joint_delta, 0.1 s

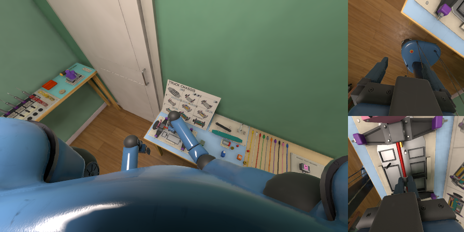R joints -36 14 77 0 -92 -34, 440 45 889, 0 0 -100, 94 -34 0, 13. L joints 11 -29 122 0 -93 -11, 255 250 904, 0 0 -100, 0 -100 0, 94. Torso joints 818. Base. Camera 96 7 1727, 49 5 -87, 11 -99 0

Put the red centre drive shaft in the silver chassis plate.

R500501477500524500487 L501500500500500499500 B500500500
